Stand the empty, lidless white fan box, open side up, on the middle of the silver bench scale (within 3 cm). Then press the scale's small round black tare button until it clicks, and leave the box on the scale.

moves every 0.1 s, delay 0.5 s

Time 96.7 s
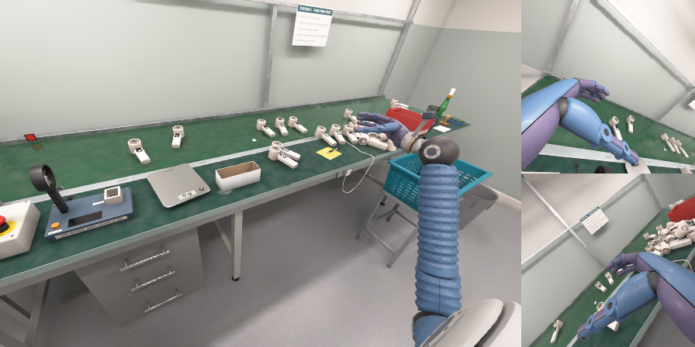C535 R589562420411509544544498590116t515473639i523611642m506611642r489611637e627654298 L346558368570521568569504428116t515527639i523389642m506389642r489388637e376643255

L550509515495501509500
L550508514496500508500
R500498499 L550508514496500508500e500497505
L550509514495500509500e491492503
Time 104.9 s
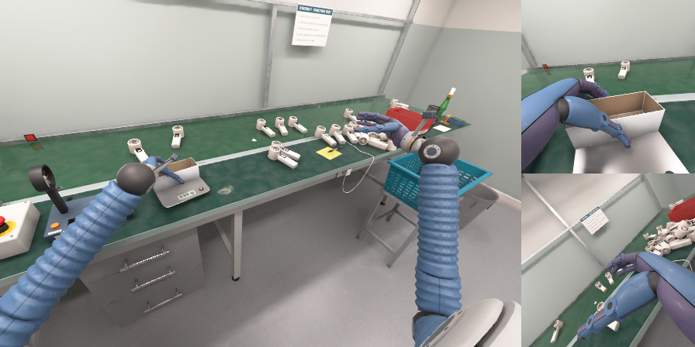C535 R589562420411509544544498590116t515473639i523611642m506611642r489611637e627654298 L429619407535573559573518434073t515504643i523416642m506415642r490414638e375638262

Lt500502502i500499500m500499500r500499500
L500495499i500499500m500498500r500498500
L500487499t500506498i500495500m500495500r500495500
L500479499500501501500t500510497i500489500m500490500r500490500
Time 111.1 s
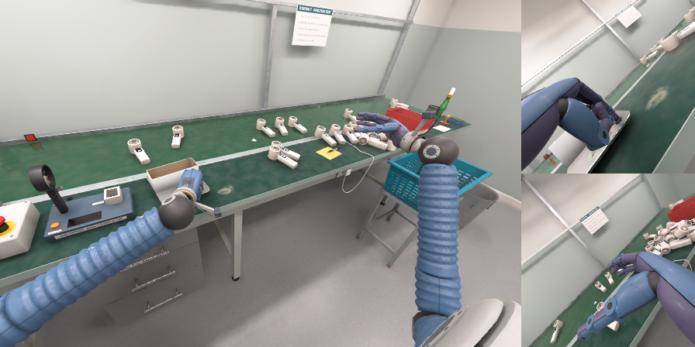C536 R589562420411509544544498590116t515473639i523611642m506611642r489611637e627654297 L456622397496575566505566425000t521453590i516459642m506466581r491468570e367625266

L515483480e507498508
L510489486e506500506
L505494492e504500504
hold
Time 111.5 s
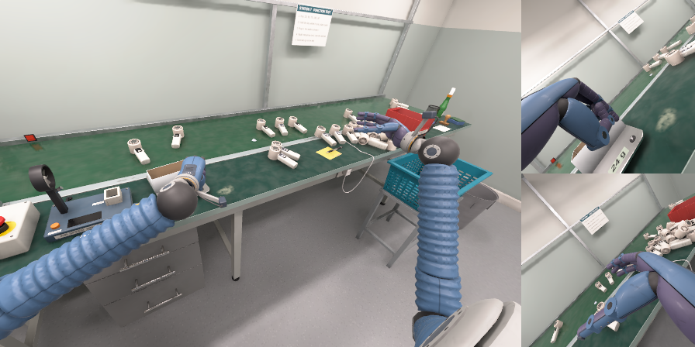C535 R589562420411509544544498590116t515473639i523611642m506611642r489611637e627654298 L463604389496575566505566425000t521453590i516459642m506466581r491468570e367620272

hold
hold
Lt500500503i499496501
Lt499503522i499479505m500500510r500501506
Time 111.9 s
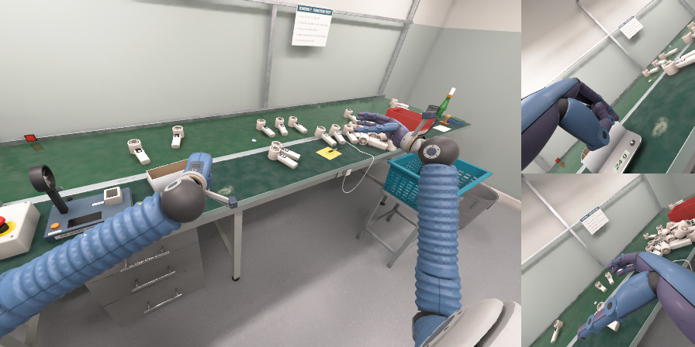C535 R589562420411509544544498590116t515473639i523611642m506611642r489611637e627654298 L468598381496575566505566425000t521453590i516458642m506466581r491468570e369619274

Lt497526546i500458505m498485538r499498528
Lt495556545i505445500m498452555r497469557
Lt495566522m497430544r497428556
Lt497543502i507475495m502451518r500434532
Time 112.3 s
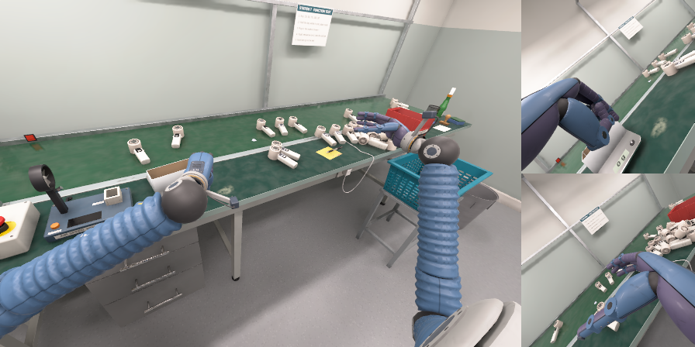C535 R589562420411509544544498590116t515473639i523611642m506611642r489611637e627654298 L469598381496575566505566425000t521453591i516457642m506466581r491468570e369619274

Lt499519496m502473502r501462506
Lt500506498m502488500r501483499
Lr500490499
Lm500497500
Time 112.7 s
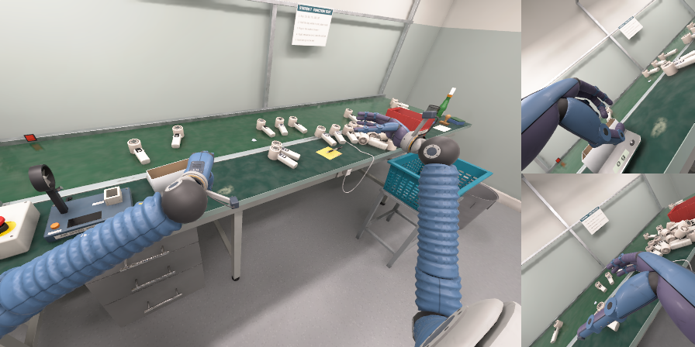C535 R589562420411509544544498590116t515473639i523611642m506611642r489611637e627654298 L468598381496575566505566425082t516507643i519400645m504419640r488434632e369619274

hold
hold
hold
hold
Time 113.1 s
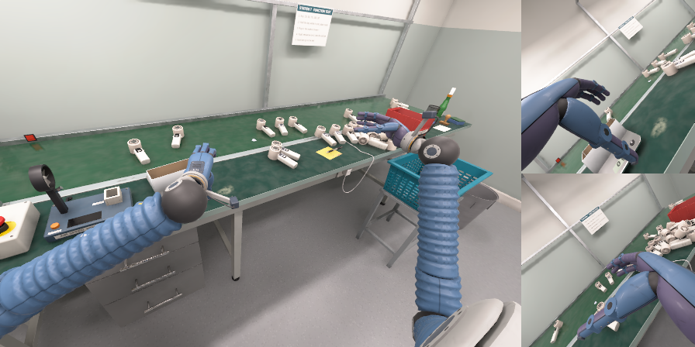C535 R589562420411509544544498590116t515473639i523611642m506611642r489611637e627654298 L468598381496575566505566425116t515526639i523390643m506390643r489390638e369619274

hold
hold
hold
hold
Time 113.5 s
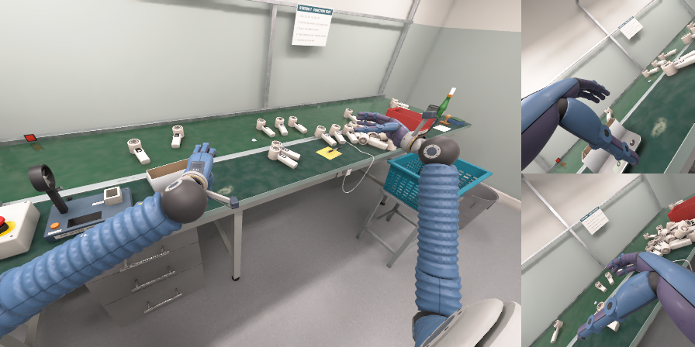C535 R589562420411509544544498590116t515473639i523611642m506611642r489611637e627654298 L468598381496575566505566425116t515527639i523390643m506389642r489389637e369619274

hold
hold
hold
hold
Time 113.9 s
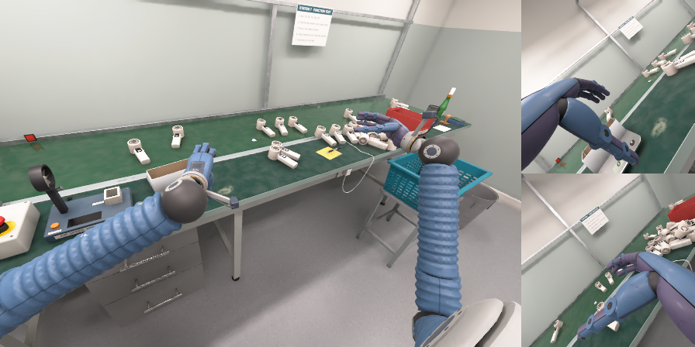C535 R589562420411509544544498590116t515473639i523611642m506611642r489611637e627654298 L468598381496575566505566425116t515527639i523390643m506389642r489389637e369619274

done
